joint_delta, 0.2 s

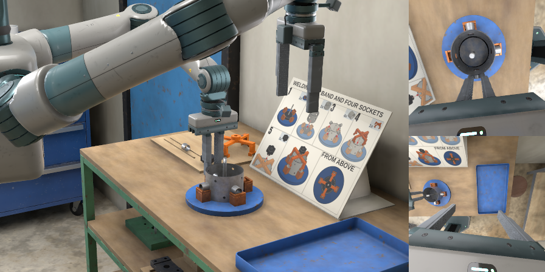R joints 127 41 -112 81 -64 98 -143, 642 -319 362, 0 0 -100, 0 -100 0, 128. L joints 100 20 -111 98 -83 71 -5, 594 54 63, 0 0 -100, -99 -17 0, 20. Torso joints 711. Camera -34 -1571 751, 33 89 -32, 94 -35 0

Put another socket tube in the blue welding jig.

L498500499499498498500480
